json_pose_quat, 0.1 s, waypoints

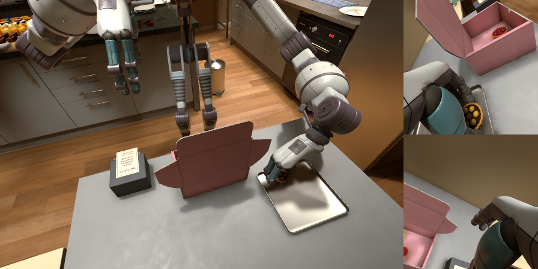R 674 -165 389, 0 0 -100, 100 0 0, 119, tips 21 -14 152, 30 130 154, 6 130 155. L 806 238 29, 1 1 -100, -35 94 0, 51, tips 21 -21 153, 30 -93 155, 6 -93 155. Base. Camera 1130 -43 610, -69 5 -72, 13 99 -6
{"right": {"position": [0.674, -0.165, 0.389], "rotation": [0.000, 0.707, 0.707, -0.002], "gripper": 0.119, "thumb": [0.021, -0.014, 0.152], "index": [0.030, 0.130, 0.154], "middle": [0.006, 0.130, 0.155]}, "left": {"position": [0.806, 0.238, 0.029], "rotation": [0.004, -0.180, 0.984, 0.003], "gripper": 0.051, "thumb": [0.021, -0.021, 0.153], "index": [0.030, -0.093, 0.155], "middle": [0.006, -0.093, 0.155]}, "base": [0.000, 0.000, 0.000]}

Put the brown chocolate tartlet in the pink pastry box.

{"right": {"position": [0.673, -0.165, 0.390], "rotation": [0.000, 0.707, 0.707, 0.000]}, "left": {"position": [0.806, 0.238, 0.032], "rotation": [0.001, -0.180, 0.984, 0.002], "gripper": 0.048, "thumb": [0.021, -0.024, 0.153], "index": [0.030, -0.092, 0.155], "middle": [0.007, -0.093, 0.155]}}
